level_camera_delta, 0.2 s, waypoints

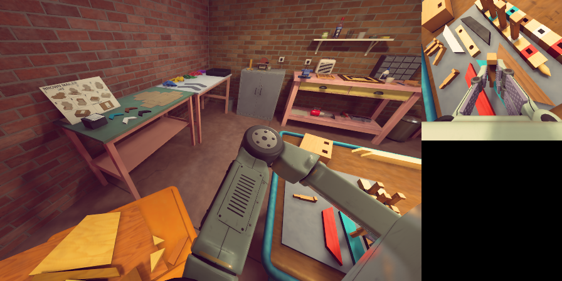R 502 488 195, 43 72 55, 51 31 -80, 16. Base. Head -29 36. Camera 578, 0 58 81, 100 0 0

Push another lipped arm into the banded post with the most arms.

R523494489506490485484 B500500500 E504500
